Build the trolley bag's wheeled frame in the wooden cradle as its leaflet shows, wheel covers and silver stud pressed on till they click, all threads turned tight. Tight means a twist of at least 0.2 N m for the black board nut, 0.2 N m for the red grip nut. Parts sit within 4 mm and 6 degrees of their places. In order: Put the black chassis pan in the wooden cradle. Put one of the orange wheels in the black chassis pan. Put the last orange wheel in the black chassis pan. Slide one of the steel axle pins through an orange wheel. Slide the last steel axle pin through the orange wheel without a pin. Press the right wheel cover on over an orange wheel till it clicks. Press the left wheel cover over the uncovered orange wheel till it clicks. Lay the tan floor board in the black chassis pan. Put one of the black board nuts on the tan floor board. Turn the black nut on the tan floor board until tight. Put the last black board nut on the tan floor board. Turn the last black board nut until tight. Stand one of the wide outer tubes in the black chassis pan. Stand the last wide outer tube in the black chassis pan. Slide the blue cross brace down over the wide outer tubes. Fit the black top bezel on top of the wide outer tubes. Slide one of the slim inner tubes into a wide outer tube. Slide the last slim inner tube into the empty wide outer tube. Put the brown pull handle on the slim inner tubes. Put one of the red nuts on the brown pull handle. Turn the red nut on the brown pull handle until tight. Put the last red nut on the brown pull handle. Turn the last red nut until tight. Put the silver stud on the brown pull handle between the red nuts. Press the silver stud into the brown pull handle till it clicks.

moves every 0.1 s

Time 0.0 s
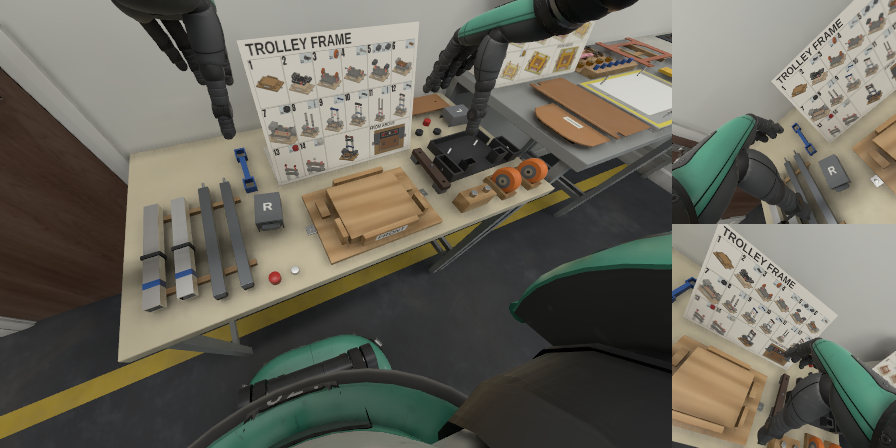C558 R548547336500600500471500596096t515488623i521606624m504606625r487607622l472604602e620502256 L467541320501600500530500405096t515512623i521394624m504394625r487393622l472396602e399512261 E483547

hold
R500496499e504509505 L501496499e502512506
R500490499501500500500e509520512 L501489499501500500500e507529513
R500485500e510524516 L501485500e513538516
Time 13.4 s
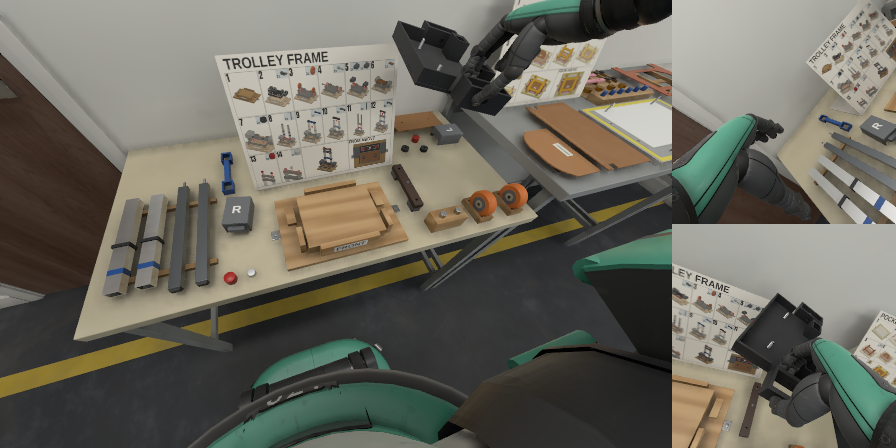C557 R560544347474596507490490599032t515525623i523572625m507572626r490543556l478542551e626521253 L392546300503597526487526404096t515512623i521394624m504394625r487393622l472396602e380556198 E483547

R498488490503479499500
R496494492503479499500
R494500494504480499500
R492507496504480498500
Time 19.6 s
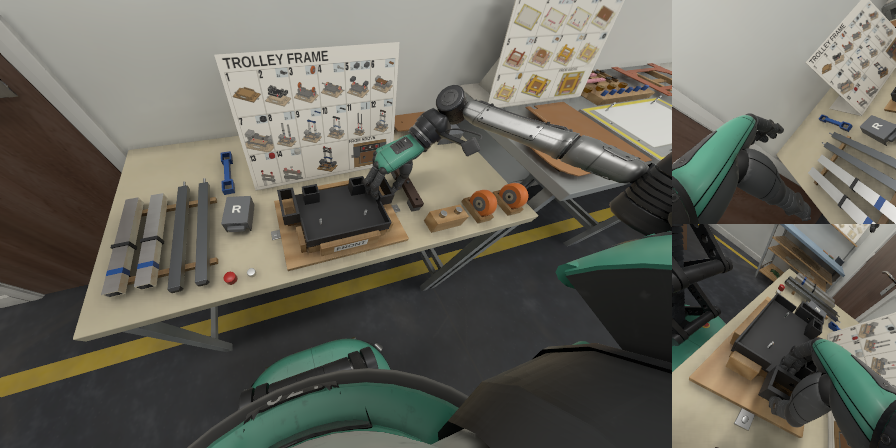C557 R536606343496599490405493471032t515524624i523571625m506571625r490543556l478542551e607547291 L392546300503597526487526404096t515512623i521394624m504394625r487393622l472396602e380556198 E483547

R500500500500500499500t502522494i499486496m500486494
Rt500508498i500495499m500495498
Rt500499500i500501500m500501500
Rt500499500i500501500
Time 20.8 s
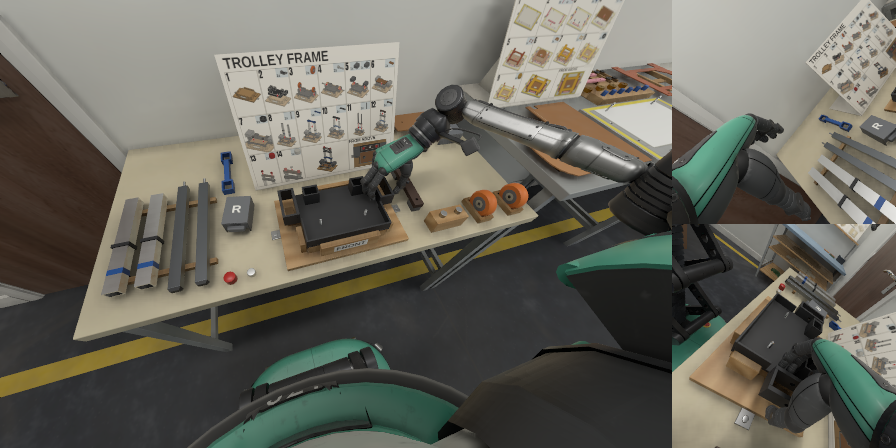C557 R536606343497599489405494471054t515512624i523581625m506581625r490540562l478539557e607547292 L392546300503597526487526404096t515512623i521394624m504394625r487393622l472396602e380556198 E483547

R500499499
R500494500r500500502
R500489500r500500502
R500485501
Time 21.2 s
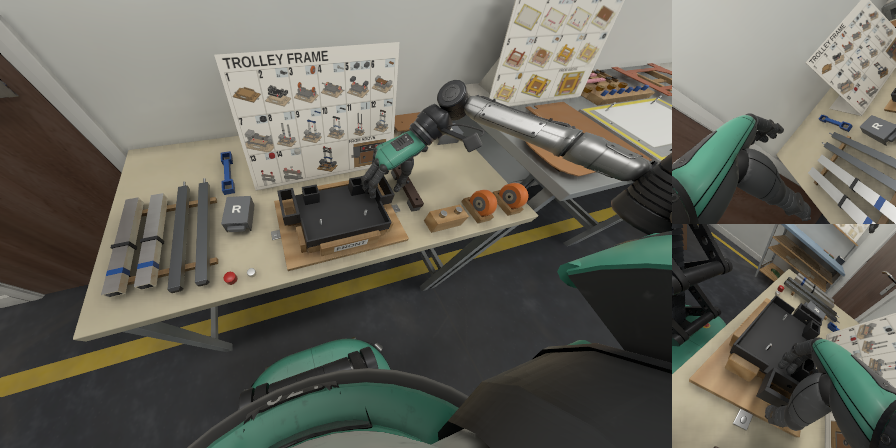C557 R536604343497599490405494471054t515512625i523581625m506581625r490540565l479539559e607546291 L392546300503597526487526404096t515512623i521394624m504394625r487393622l472396602e380556198 E483547

R500485500
R501483500
R501482501
R500487501
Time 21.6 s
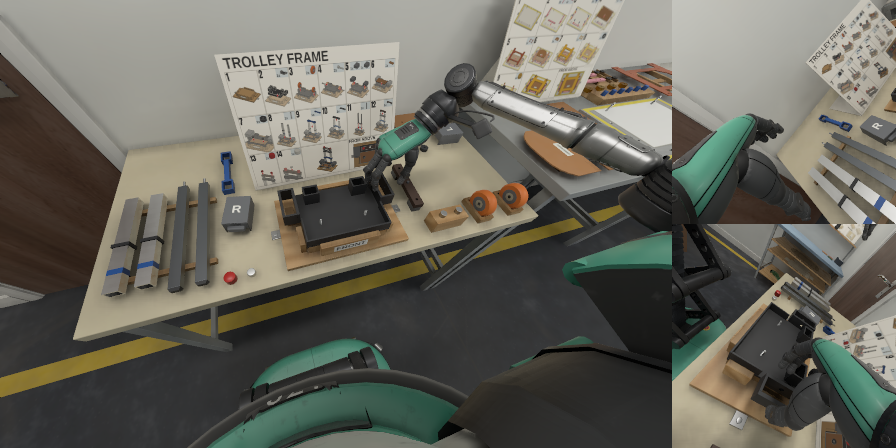C557 R536597344497599490405494471054t515512625i523581625m506581625r490540566l479539559e608545291 L392546300503597526487526404096t515512623i521394624m504394625r487393622l472396602e380556198 E483547

hold
hold
hold
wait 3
R500499500e499508498
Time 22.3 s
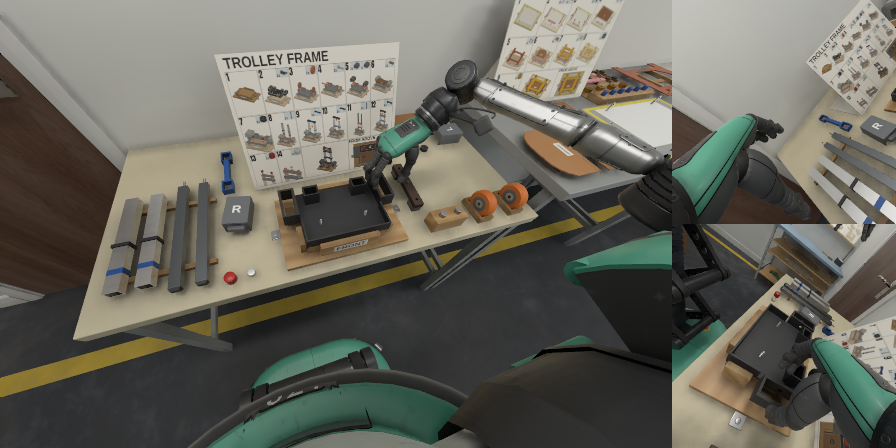C557 R536596344497599489405494471054t515512625i523581625m506581625r490540566l479539559e608544292 L392546300503597526487526404096t515512623i521394624m504394625r487393622l472396602e380556198 E483547

Re497516498
Re496520497
Re495521497
Re494521498
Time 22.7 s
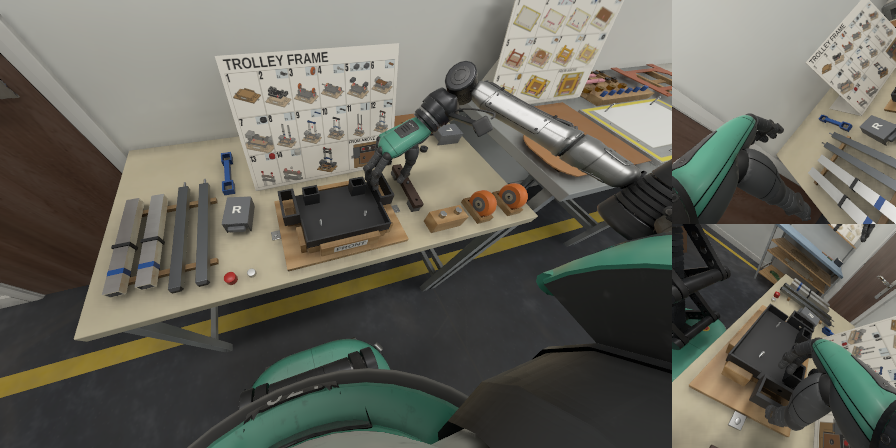C557 R536597344496599489405493471054t515512625i523581625m506581625r490540566l479539559e606552291 L392546300503597526487526404096t515512623i521394624m504394625r487393622l472396602e381556198 E483547

R499499500e492523498
Re490525498
R500499501501500500500e488526497
Re485527497
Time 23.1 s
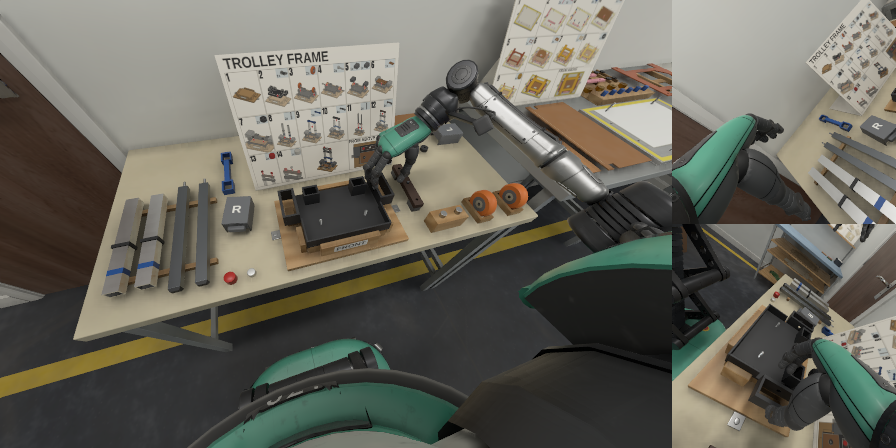C557 R536597344496599489405493471054t515512625i523581625m506581625r490540566l479539559e603561289 L392546300503597526487526404096t515512623i521394624m504394625r487393622l472396602e381556198 E483547

R500499501e482528498
Re479528498
Re484520499
R500499500
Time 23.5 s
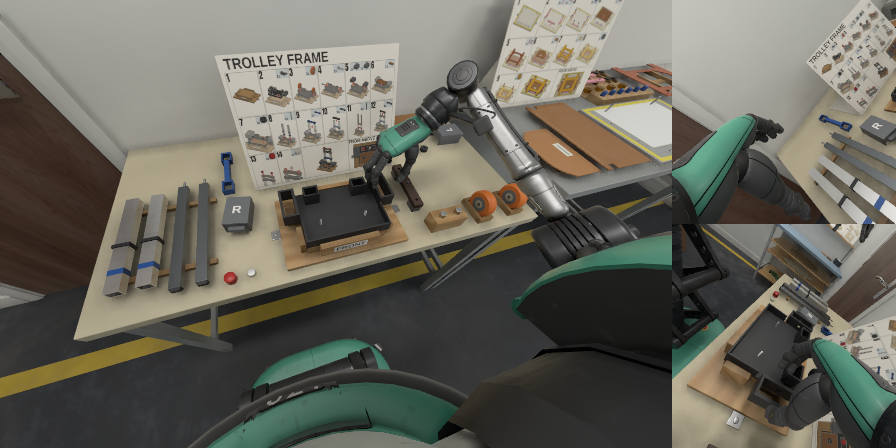C557 R536597344496599489405493471054t515512625i523581625m506581625r490540566l479539559e596572288 L392546300503597526487526404096t515512623i521394624m504394625r487393622l472396602e381556198 E483547

hold
hold
hold
R514499497503500500500t500502500i500498500m500498500
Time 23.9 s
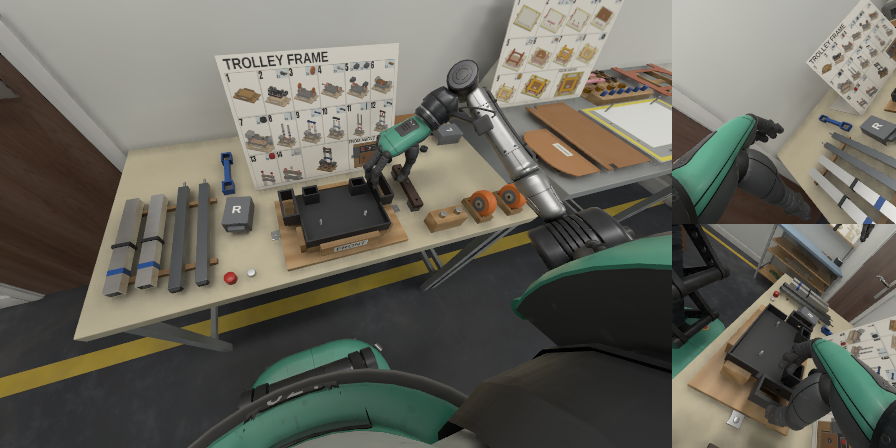C557 R536597344496599489405493471054t515512625i523581625m506581625r490540566l479539559e595572288 L392546300503597526487526404096t515512623i521394624m504394625r487393622l472396602e380556198 E483547

R530498495505500500500t500505500i500495500m500495500
R546497493508500501500
R553497492509500502500t500504500i500496500m500496500
R556497491510500502500t500507499i500496500m500497500r500501500e531489465
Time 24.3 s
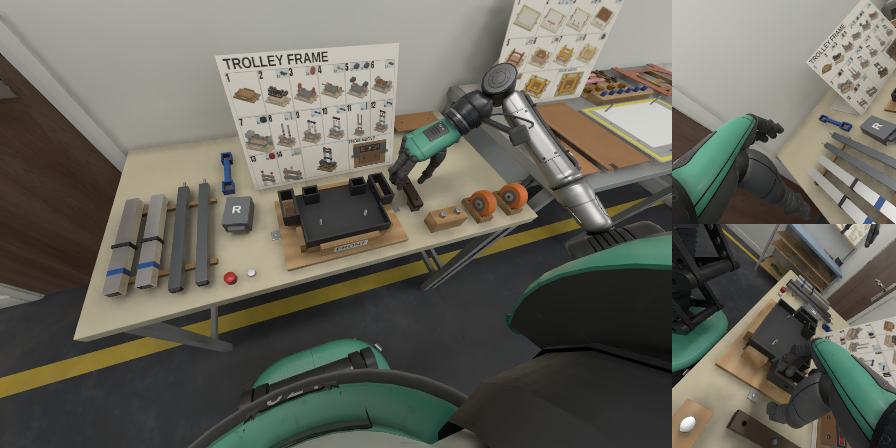C557 R552596342495600500405495471044t515517625i523576625m506576625r490540566l479539559e607568279 L392546300503597526487526404096t515512623i521394624m504394625r487393622l472396602e381556198 E483547

R556497491509500501500t500501500i500499500m500499500
R556497491509500501500
R557497492509500501500
R557498492510500501500t500499500
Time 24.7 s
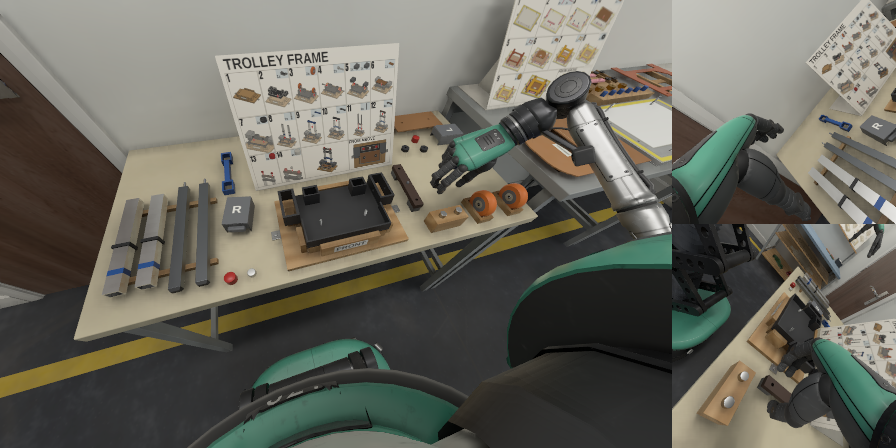C557 R575594339492599514404497471042t515518625i523575625m506575625r490540566l479539559e615567265 L392546300504597526487526404096t515512623i521394624m504394625r487393622l472396602e381557198 E483547

R558498492509500501500e506503474
R556498492509500501500e507498477
R554498493508500501500e508493480
R544499494507500501500e508492484
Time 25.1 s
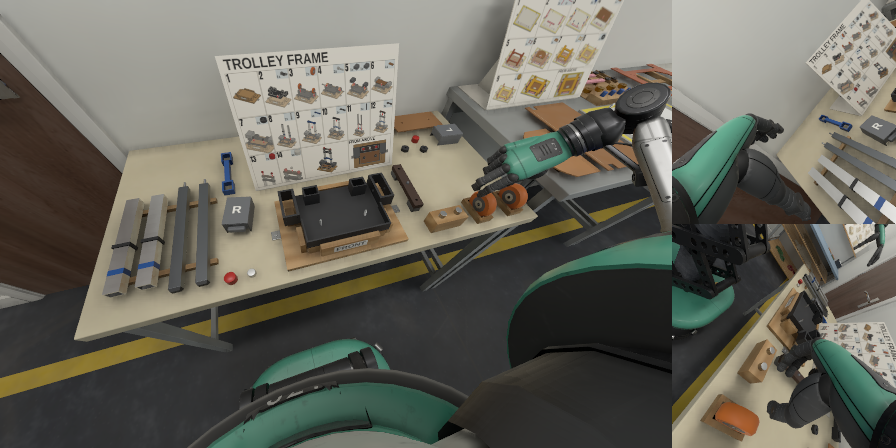C557 R597593336490596527404498471042t515518625i523575625m506575625r490540566l479539559e617567255 L392546300503597526487526404096t515512623i521394624m504394625r487393622l472396602e381557198 E483547

R533499496505500500500e505494489
R518500498e502498495
R507500499e500500498
R501501499500501500500e500500499
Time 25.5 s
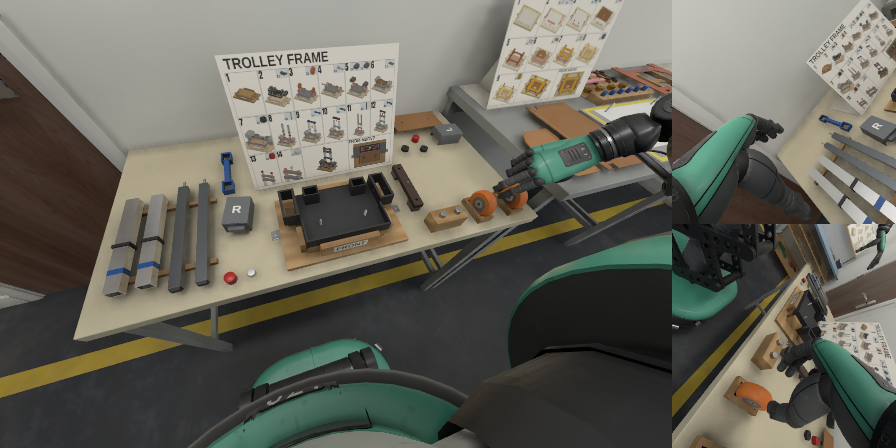C557 R606593335490594532404500471042t515518625i523575625m506575625r490540566l479539559e619565253 L392546300503597526487526404096t515512623i521394624m504394625r487393622l472396602e380556198 E483547

R500500500e500500499
R500500500500500500500
R500506501
R500514504500500500500
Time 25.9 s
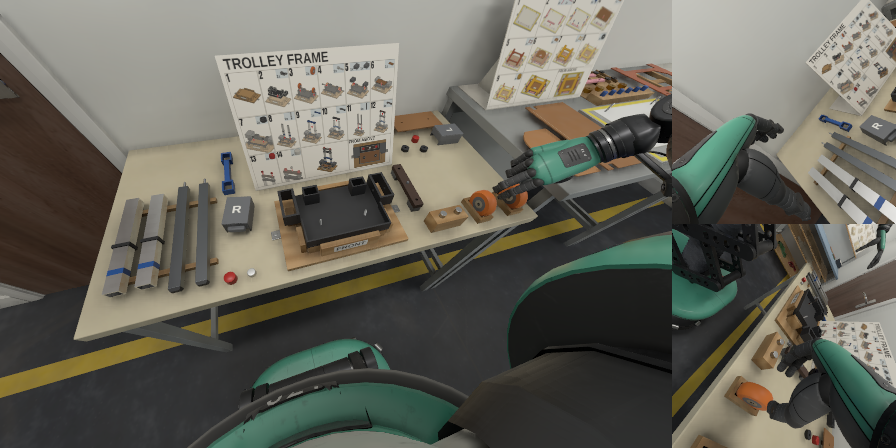C557 R606594335490594532404500471042t515518625i523575625m506575625r490540566l479539559e619565253 L392546300503597526487526404096t515512623i521394624m504394625r487393622l472396602e380556198 E483547

R500521506500501500500
R500523507
R500521506500501500500
R500516505
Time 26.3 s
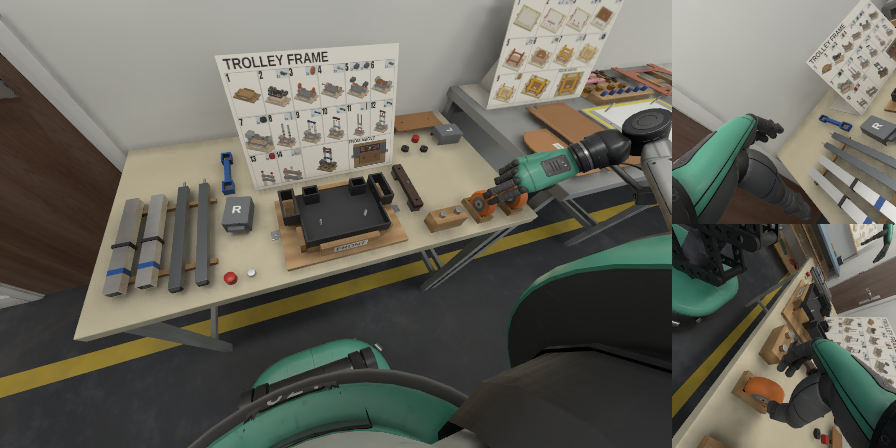C557 R606603337490594531404499472042t515518625i523575625m506575625r490540566l479539559e618566253 L392546300503597526487526404096t515512623i521394624m504394625r487393622l472396602e380556198 E483547

R499513504
R499512504
R499509503
R500504502
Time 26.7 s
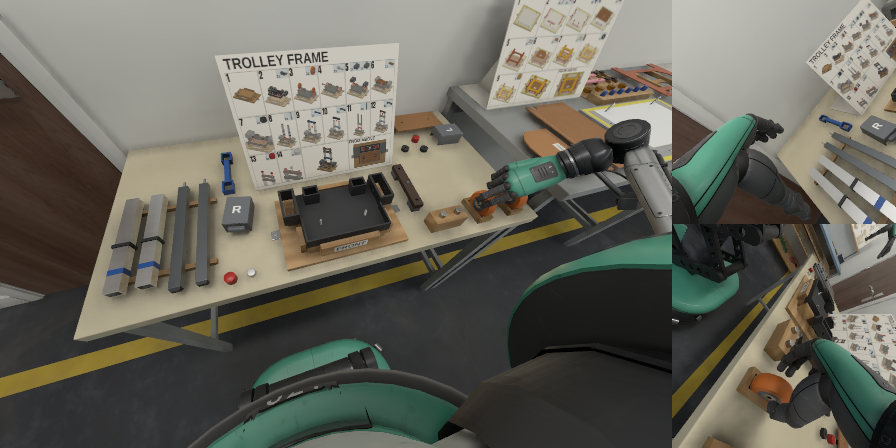C557 R606608339490594531404499472042t515518625i523575625m506575625r490540566l479539559e617567254 L392546300503597526487526404096t515512623i521394624m504394625r487393622l472396602e381556198 E483547

hold
hold
Rt500503500i500497500m500497500
Rt500509500i500491500m500492500
Rt500512500i500488500m500488500
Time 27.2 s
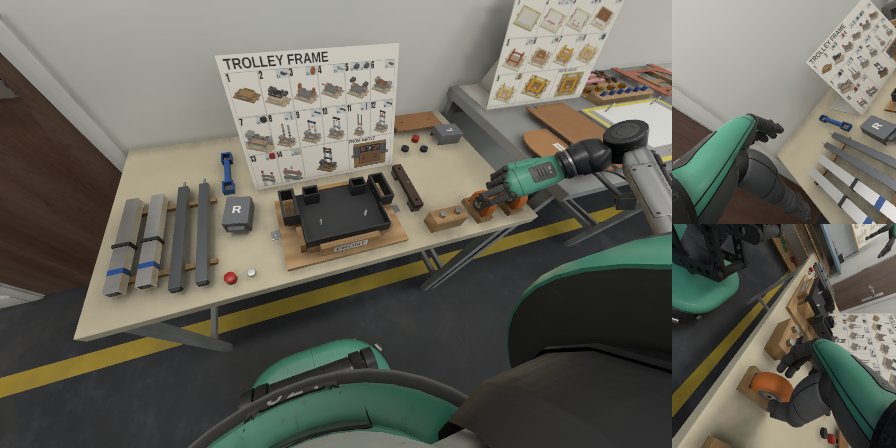C557 R606608339491594532404500472035t515521625i524571626m506572625r490540566l479539559e617567255 L392546300503597526487526404096t515512623i521394624m504394625r487393622l472396602e381556198 E483547

Ri500492500m500492500
Rt501510497i500495498m500495498r500500499
Rt502523492i499489496m500490496r500500497l500501498
Rt504534485i498483494m499484493l501500497
